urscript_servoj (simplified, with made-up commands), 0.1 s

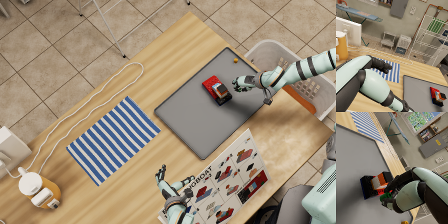R joints 16 118 -25 123 66 -33 70, 460 -420 104, 16 -7 -98, 99 1 16, 8, tips 12 29 104, 21 50 106, 5 49 104. L joints 97 62 -51 95 119 -66 99, 546 45 362, -15 -84 -53, -98 6 19, 81, tips 13 10 103, 18 -89 104, 3 -90 105. Torso joints 224. Base. Camera 355 363 1701, 20 -35 -92, -94 -34 -8
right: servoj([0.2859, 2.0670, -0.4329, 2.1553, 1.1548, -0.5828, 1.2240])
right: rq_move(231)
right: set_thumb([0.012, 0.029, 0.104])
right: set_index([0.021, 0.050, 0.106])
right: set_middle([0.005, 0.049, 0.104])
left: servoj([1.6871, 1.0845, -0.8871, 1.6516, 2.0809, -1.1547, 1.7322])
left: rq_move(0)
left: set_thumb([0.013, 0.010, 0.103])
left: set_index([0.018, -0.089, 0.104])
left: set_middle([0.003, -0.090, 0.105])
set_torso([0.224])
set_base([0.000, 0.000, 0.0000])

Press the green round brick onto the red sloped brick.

right: servoj([0.3929, 1.8102, -0.3514, 1.9942, 1.2836, -0.8380, 1.0551])
right: rq_move(255)
right: set_thumb([0.015, 0.046, 0.098])
right: set_index([0.018, 0.039, 0.102])
right: set_middle([0.005, 0.042, 0.101])
left: servoj([1.6868, 1.0822, -0.8878, 1.6486, 2.0806, -1.1549, 1.7308])
left: set_middle([0.003, -0.089, 0.105])
set_base([0.000, 0.000, -0.0002])
